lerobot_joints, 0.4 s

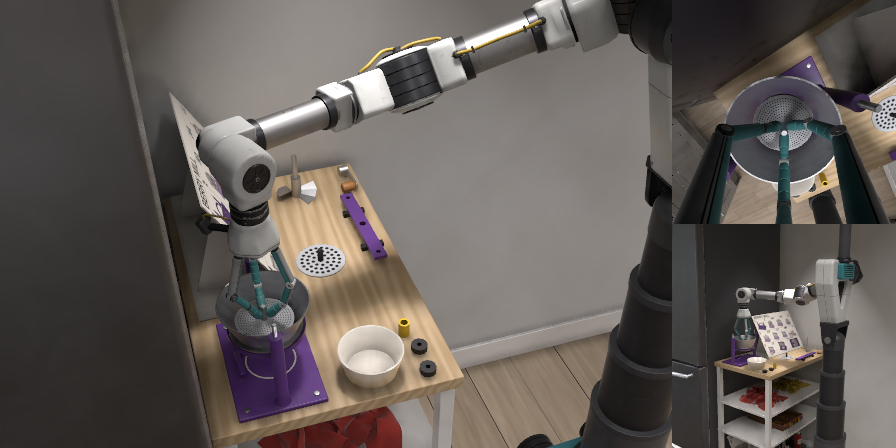R joints 65 20 -53 48 -126 93 -8, 690 -162 132, -1 0 -100, -89 -45 1, 8, tips 0 -10 198, 9 5 199, -9 5 199. Torso joints 526. Base. Camera 857 849 1109, -23 -75 -62, -95 32 -4
{"j1.pos": 64.7, "j2.pos": 20.3, "j3.pos": -52.5, "j4.pos": 48.1, "j5.pos": -126.1, "j6.pos": 93.3, "j7.pos": -8.2, "grip.pos": 4, "thumb_x.pos": 0.0, "thumb_y.pos": -10.0, "thumb_z.pos": 198.3, "index_x.pos": 9.0, "index_y.pos": 4.9, "index_z.pos": 198.7, "middle_x.pos": -8.9, "middle_y.pos": 5.3, "middle_z.pos": 199.0, "t1.pos": 526.4, "forward.pos": 0.0, "left.pos": 0.0, "turn_left.pos": 0.0}

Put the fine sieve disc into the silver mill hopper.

{"j1.pos": 64.3, "j2.pos": 20.5, "j3.pos": -52.6, "j4.pos": 48.3, "j5.pos": -126.2, "j6.pos": 92.7, "j7.pos": -8.2, "grip.pos": 0, "thumb_x.pos": 0.0, "thumb_y.pos": -3.5, "thumb_z.pos": 196.0, "index_x.pos": 0.8, "index_y.pos": 0.0, "index_z.pos": 195.1, "middle_x.pos": 0.6, "middle_y.pos": -0.7, "middle_z.pos": 195.1, "t1.pos": 526.4, "forward.pos": 0.0, "left.pos": 0.2, "turn_left.pos": 0.0}
